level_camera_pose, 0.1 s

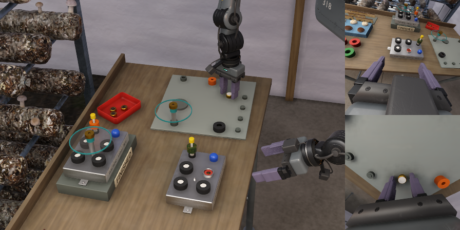R 154 1084 1521, -1 100 0, -73 0 69, 38. L 195 949 1005, -81 50 30, 35 0 94, 94. Base. Camera 1111, -3 61 79, 100 5 0
R538771630499600500427500569038 L549737501419550530535500594094 B500500500

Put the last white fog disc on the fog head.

R538771630500600500427500569000
